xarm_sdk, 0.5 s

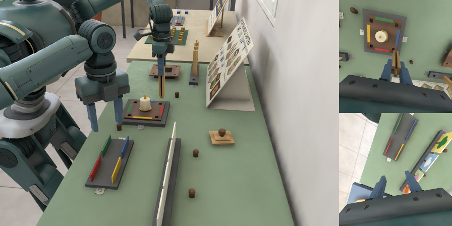R 346 -334 214, 0 0 -100, 76 65 0, 52. L 417 132 155, 0 1 -100, 7 100 1, 20. Base. Camera 564 -963 621, -9 86 -51, 99 11 1
right.set_servo_cartesian([346.4, -333.8, 214.2, 179.8, 0.1, 130.4])
right.set_gripper_position(399)
left.set_servo_cartesian([417.3, 132.0, 154.7, 179.7, -0.1, 175.9])
left.set_gripper_position(152)
base.move(0.0, 0.0, 0.0)

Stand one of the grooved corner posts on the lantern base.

right.set_servo_cartesian([346.3, -333.9, 214.1, 179.7, 0.1, 130.4])
left.set_servo_cartesian([412.7, 121.3, 139.7, 180.0, -0.2, 179.9])
left.set_gripper_position(3)
